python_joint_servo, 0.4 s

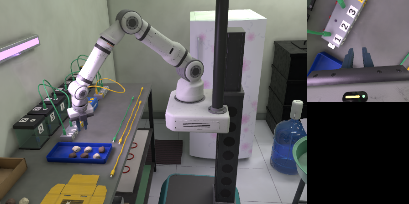R joints -32 44 98 -24 39 102, 572 256 868, 16 -20 -97, -78 -63 -1, 21. Torso joints 518. Base. Camera 7 1367 1518, 17 -90 -41, -99 -16 -5
arm.servo_j([-0.562, 0.761, 1.714, -0.418, 0.674, 1.786])
arm.gripper.move(0.021)
torso.move(0.518)
base.move(0.000, 0.000, 0.000)

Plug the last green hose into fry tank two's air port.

arm.servo_j([-0.466, 0.701, 1.832, 0.045, 0.604, 1.459])
